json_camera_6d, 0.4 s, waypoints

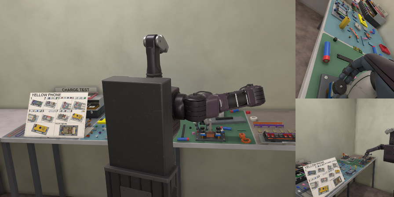R 302 175 1646, 6 96 26, -80 -11 59, 27, tips 13 20 104, 20 59 105, 5 60 105, -9 34 55, -18 33 50. Base. Camera 669, -5 -96 -26
{"arm": {"position": [0.302, 0.175, 1.646], "rotation": [-0.602, 0.241, -0.761, -0.796, -0.111, 0.595], "gripper": 0.027, "thumb": [0.013, 0.020, 0.104], "index": [0.020, 0.059, 0.105], "middle": [0.005, 0.060, 0.105], "ring": [-0.009, 0.034, 0.055], "little": [-0.018, 0.033, 0.050]}, "base": [0.000, 0.000, 0.000]}

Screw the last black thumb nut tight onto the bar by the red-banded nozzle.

{"arm": {"position": [0.301, 0.175, 1.646], "rotation": [-0.114, 0.270, -0.956, -0.992, 0.025, 0.125], "gripper": 0.028, "thumb": [0.013, 0.018, 0.104], "index": [0.019, 0.060, 0.105], "middle": [0.005, 0.060, 0.105], "ring": [-0.009, 0.034, 0.055], "little": [-0.018, 0.033, 0.050]}, "base": [0.000, 0.000, 0.000]}
